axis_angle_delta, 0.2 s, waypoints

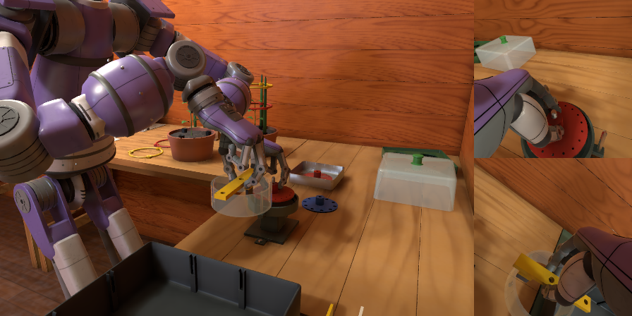R 500 -86 204, 0 0 -100, 100 2 0, 17, tips 15 31 124, 24 63 125, 6 63 125, -10 43 56. L 479 113 117, 31 -32 -89, -75 -66 -2, 16, tips 15 -33 123, 24 -64 125, 6 -64 125, -10 -43 56. Base. Camera 779 -630 434, -45 84 -30, 88 47 -1

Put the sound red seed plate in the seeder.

right position: 0.0 0.0 0.0; gripper: 0.2; thumb: 0.2 1.9 -0.7; index: -0.1 -1.0 -0.3; middle: 0.0 -0.8 -0.4; ring: 0.0 0.0 0.0
left position: 0.0 0.0 -1.7; rotation: -0.71 -0.59 -0.38 0.1; gripper: 0.1; thumb: 0.1 -1.6 -0.5; index: -0.1 0.8 -0.2; middle: -0.1 0.9 -0.3; ring: 0.0 0.0 0.0
base: 0.0 0.0 0.0
